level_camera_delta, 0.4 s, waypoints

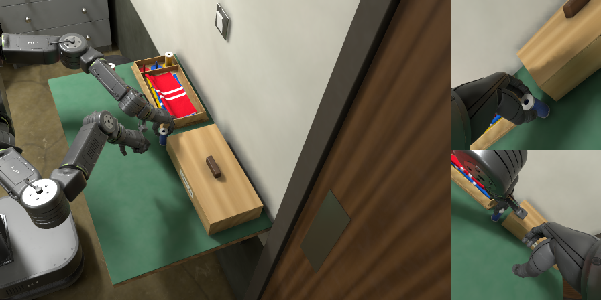R -163 1183 922, 0 100 0, 91 0 41, 45, tips 13 11 104, 20 68 105, 5 68 106, -8 34 55, -18 33 50. L -80 1279 1089, 5 100 2, -91 5 -41, 24, tips 13 -19 104, 20 -56 105, 5 -55 105, -8 -34 50, -18 -33 44. Base. Camera 1335, 9 78 62, 99 -11 0

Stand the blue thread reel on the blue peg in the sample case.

R500500501500500499501t500499500m500500500r500500500l500500499 L500450530500500500486t502482495i499509497m500509496r500499498l500499499 B500500500
